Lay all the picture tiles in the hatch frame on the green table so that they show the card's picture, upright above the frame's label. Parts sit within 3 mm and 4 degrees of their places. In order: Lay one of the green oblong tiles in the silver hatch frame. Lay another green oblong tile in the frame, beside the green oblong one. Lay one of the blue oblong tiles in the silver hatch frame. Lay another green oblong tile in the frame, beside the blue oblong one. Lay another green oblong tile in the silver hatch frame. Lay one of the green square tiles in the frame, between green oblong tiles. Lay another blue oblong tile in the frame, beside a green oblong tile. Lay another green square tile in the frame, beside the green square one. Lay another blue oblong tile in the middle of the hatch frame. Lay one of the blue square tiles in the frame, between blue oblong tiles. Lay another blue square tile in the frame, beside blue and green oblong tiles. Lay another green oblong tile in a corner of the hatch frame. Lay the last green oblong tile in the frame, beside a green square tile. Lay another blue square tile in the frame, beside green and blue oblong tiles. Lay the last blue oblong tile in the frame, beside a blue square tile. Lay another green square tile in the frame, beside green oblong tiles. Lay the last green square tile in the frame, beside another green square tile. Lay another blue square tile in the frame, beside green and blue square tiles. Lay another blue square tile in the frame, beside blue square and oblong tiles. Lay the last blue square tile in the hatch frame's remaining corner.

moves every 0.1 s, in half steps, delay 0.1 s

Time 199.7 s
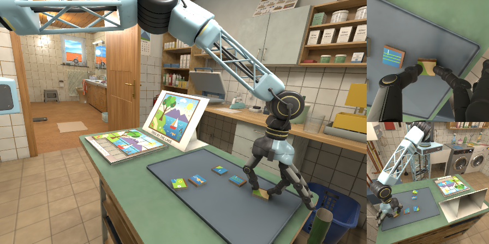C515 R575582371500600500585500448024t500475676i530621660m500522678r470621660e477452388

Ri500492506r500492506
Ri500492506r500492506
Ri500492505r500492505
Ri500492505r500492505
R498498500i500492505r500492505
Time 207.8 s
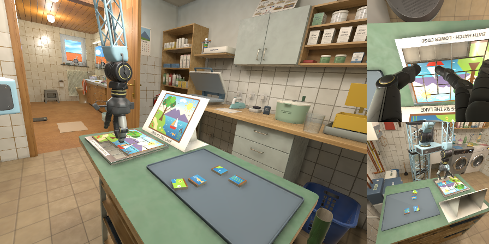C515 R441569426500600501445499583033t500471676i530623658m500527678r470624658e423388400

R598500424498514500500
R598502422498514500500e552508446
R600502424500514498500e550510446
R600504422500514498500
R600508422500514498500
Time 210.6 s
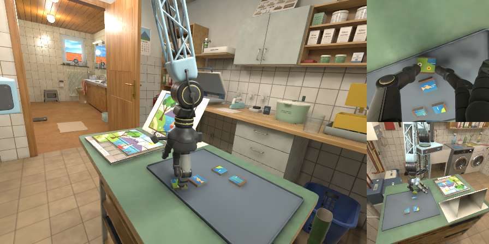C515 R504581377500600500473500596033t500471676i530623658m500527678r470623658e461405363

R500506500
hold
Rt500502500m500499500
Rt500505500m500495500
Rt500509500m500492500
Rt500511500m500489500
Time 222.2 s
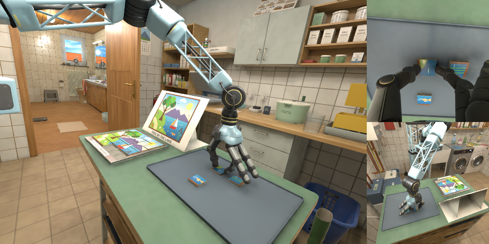C515 R547582403500600500565500424031t500472676i530625657m500526678r470625657e457441417

Rt500502499m500497499
Rt500504499i500498502m500492498r500498502
Rt500507497i500494505m500488496r500494505
Ri500491508m500488496r500492507
Ri500492507r500492507
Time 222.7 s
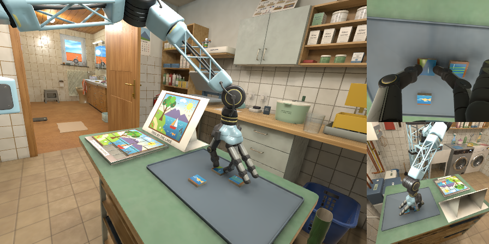C515 R547582403500600500565500424024t500475676i530621660m500522678r470622660e457441417

Rt500508497i500492506r500492506
Ri500492506r500492506
Ri500494505r500492505
R498500500r500492505
R498494500
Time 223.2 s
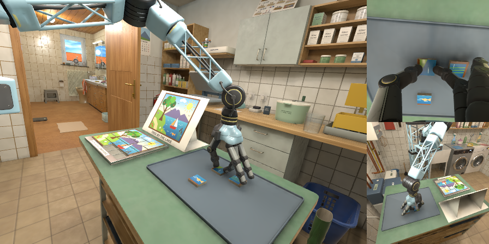C515 R547582403500600500565500424024t500475676i530608670m500522678r470609669e457441417

R500484500i500497501r500493504
R500474500i500496503r500494504
R490472502500496500500i500494503r500494503
R475476507500490500500
R456480513500482500500i500502499r500499500
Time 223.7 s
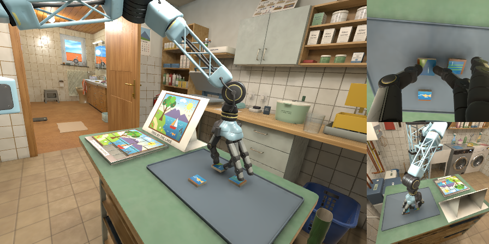C515 R545577403500600500567500425024t500475676i530604673m500522678r470600674e454436417

R432480518500474500500r500498501
R415482524500468500500r500497501
R409484525498466500500e448444515
R405488526498464502500e448448513
R405492526498464502500r500498501e450450506
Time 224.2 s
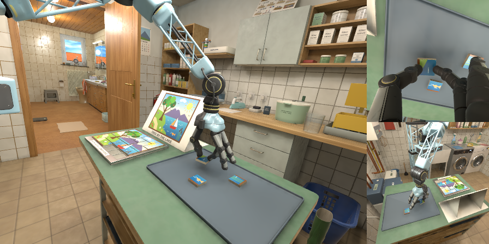C515 R525572409501600500584499446024t500475676i530606672m500522678r470596676e442420419

R405492526500464502500e453450502
R405494526500466502500
R406496528500466502500
R406496528498464502500
R405496526498464500500
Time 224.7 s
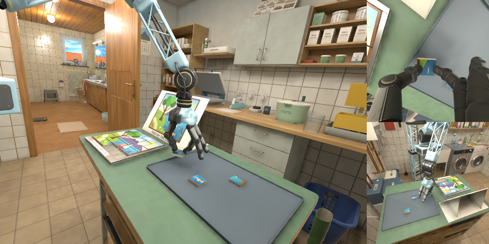C515 R499571416500600500597500477024t500475676i530606672m500522678r470595677e429407419

R403498527500466500500
R405500526500466502500
R407500526500464502500
R406500528500464502500e461474500
R405502526500466502500
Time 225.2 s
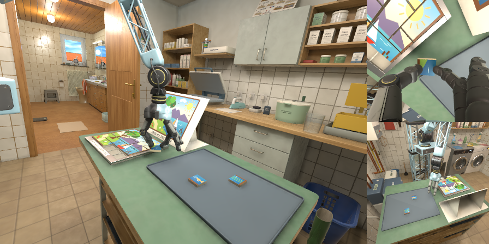C515 R474571424501600500599499510024t500475676i530606672m500522678r470595677e419398417

R405502526498466502500
R407504524498466502500
R405504526500464502500
R405506526500464502500
R405508526500466500500
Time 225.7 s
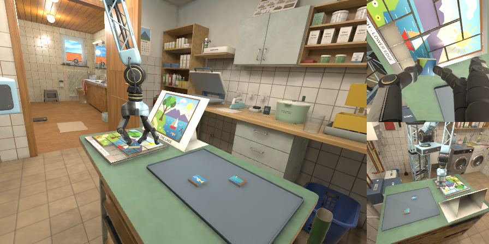C515 R448572430500600500591500542024t500475676i530606672m500522678r470595677e410393418

R406510528500466500500
R415512524500468502500
R430512519500474502500
R452510514500482502500
R469508509500488502500
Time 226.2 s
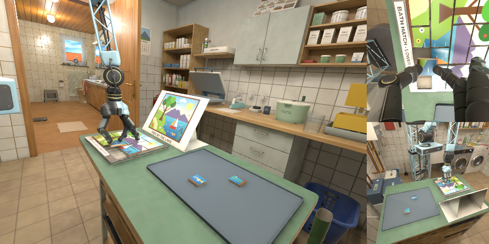C515 R426575437500600500575500566024t500475676i530606672m500522678r470595677e403393422

R482504504
R494500501500498500500
hold
R500500500
hold
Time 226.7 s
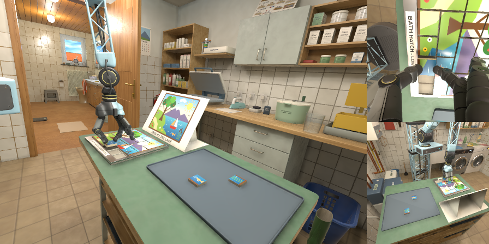C515 R423576438500600500572500569024t500475676i530606672m500522678r470595677e402394422

R500504500
R500510500502498500500
R502514500
R502516498
R500512498
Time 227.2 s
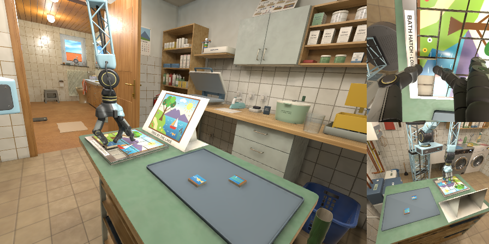C515 R423578438500600500572500570024t500475676i530606672m500522678r470595677e406396423

R500508500
R500504500t500507498i500504497m500489496r500503498
Rt500502499i500510493m500496498r500514492
Rt500497500i500517487m500502500r500524486
Rt500496500m500505500r500521487
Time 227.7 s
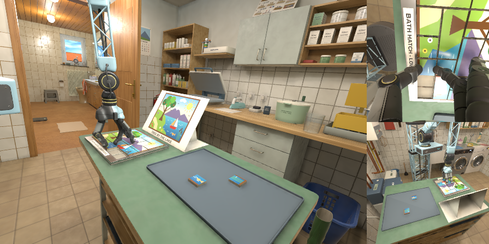C515 R423580437500600500572500570024t500475676i530610669m500522678r470602673e407397423

Rt500495500i500509492m500506500r500516489
Rt500497500i500505495m500504500r500507494
Rr500505496
Rr500505496
Rr500505496
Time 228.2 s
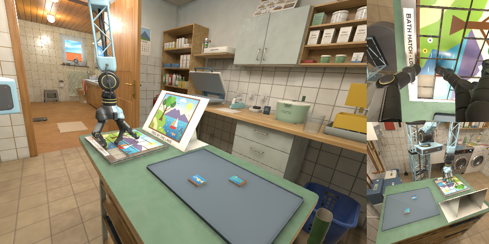C515 R423580437500600500572500570033t500471676i530624658m500527678r470621661e407397423

hold
hold
Rr500501499
hold
R500502500
hold
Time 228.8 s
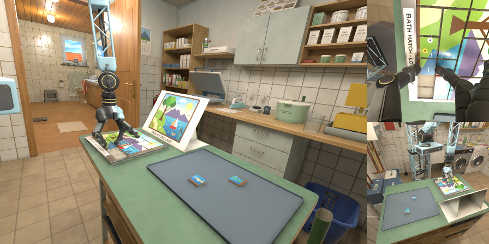C515 R423580437500600500572500570033t500471676i530624657m500527678r470625657e407397423

hold
hold
R500490500
R503482497
R520472488
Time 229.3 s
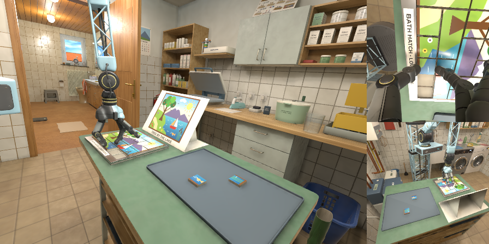C515 R423578437500600500572500570033t500471676i530624657m500527678r470625657e406395422

R542468477
R572468462498502500500
R596472449
R606478441500504500500e550490455
R610484438
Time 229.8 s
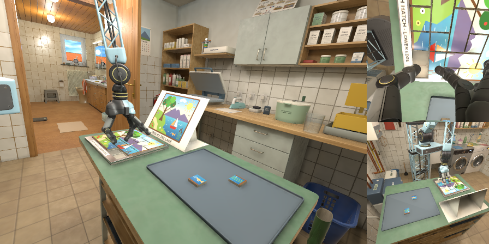C515 R440571428500600500572500569033t500471676i530624657m500527678r470625657e410391414

R608490440
R610494442500502500500
R610496440
R610498440500504498500
R608502440
